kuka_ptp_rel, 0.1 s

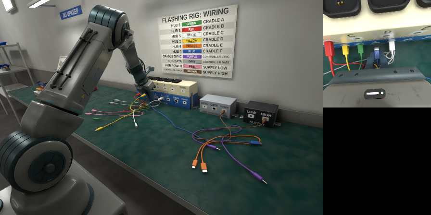R joints -5 44 30 87 -51 40 60, 676 245 42, 42 1 -91, 0 -100 0, 15. Torso joints 460. Base. Camera 22 -413 382, 68 61 -40, 64 -77 -9

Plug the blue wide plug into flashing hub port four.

PTP_REL {A1 0.09, A2 -0.02, A3 0.11, A4 0.05, A5 0.05, A6 -0.03, A7 -0.30}
GRIP(0.0)
